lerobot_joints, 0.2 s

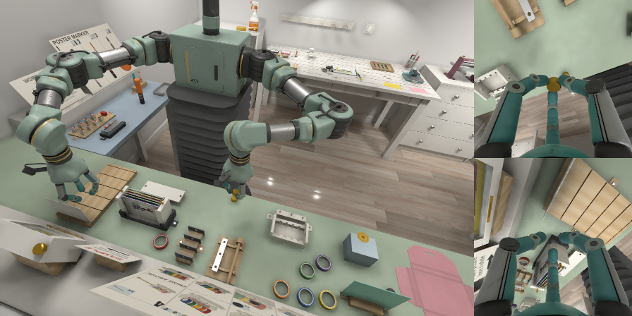R joints 92 24 -101 62 -114 99 7, 627 -192 157, -1 0 -100, -100 -1 1, 26, tips 0 -21 147, 18 11 146, -18 10 147. L joints 84 52 -90 114 -129 106 -55, 449 255 144, 1 0 -100, 11 -99 0, 20, tips 0 19 146, 14 -8 147, -15 -10 146. Torso joints 416. Base. Camera 911 359 742, -71 -17 -68, -29 95 6
{"right_j1.pos": 92.5, "right_j2.pos": 24.0, "right_j3.pos": -100.9, "right_j4.pos": 62.3, "right_j5.pos": -113.7, "right_j6.pos": 99.0, "right_j7.pos": 6.9, "right_grip.pos": 18, "right_thumb_x.pos": 0.0, "right_thumb_y.pos": -21.3, "right_thumb_z.pos": 146.9, "right_index_x.pos": 18.0, "right_index_y.pos": 10.6, "right_index_z.pos": 146.3, "right_middle_x.pos": -18.0, "right_middle_y.pos": 10.4, "right_middle_z.pos": 146.8, "left_j1.pos": 84.5, "left_j2.pos": 52.1, "left_j3.pos": -89.8, "left_j4.pos": 114.5, "left_j5.pos": -128.8, "left_j6.pos": 105.8, "left_j7.pos": -54.6, "left_grip.pos": 14, "left_thumb_x.pos": 0.0, "left_thumb_y.pos": 19.0, "left_thumb_z.pos": 146.4, "left_index_x.pos": 14.4, "left_index_y.pos": -8.4, "left_index_z.pos": 146.7, "left_middle_x.pos": -15.2, "left_middle_y.pos": -9.5, "left_middle_z.pos": 145.5, "t1.pos": 416.2, "forward.pos": 0.0, "left.pos": 0.0, "turn_left.pos": 0.0}

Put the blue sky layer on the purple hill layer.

{"right_j1.pos": 91.7, "right_j2.pos": 25.3, "right_j3.pos": -102.1, "right_j4.pos": 52.3, "right_j5.pos": -112.0, "right_j6.pos": 98.4, "right_j7.pos": -4.3, "right_grip.pos": 18, "right_thumb_x.pos": 0.0, "right_thumb_y.pos": -21.5, "right_thumb_z.pos": 146.5, "right_index_x.pos": 18.1, "right_index_y.pos": 10.5, "right_index_z.pos": 146.3, "right_middle_x.pos": -18.2, "right_middle_y.pos": 10.4, "right_middle_z.pos": 146.7, "left_j1.pos": 84.5, "left_j2.pos": 52.1, "left_j3.pos": -89.8, "left_j4.pos": 114.4, "left_j5.pos": -128.8, "left_j6.pos": 105.8, "left_j7.pos": -54.6, "left_grip.pos": 4, "left_thumb_x.pos": 1.0, "left_thumb_y.pos": 9.2, "left_thumb_z.pos": 141.6, "left_index_x.pos": 5.6, "left_index_y.pos": -3.2, "left_index_z.pos": 141.8, "left_middle_x.pos": -4.3, "left_middle_y.pos": -1.8, "left_middle_z.pos": 139.6, "t1.pos": 416.2, "forward.pos": 0.0, "left.pos": 0.2, "turn_left.pos": 0.0}
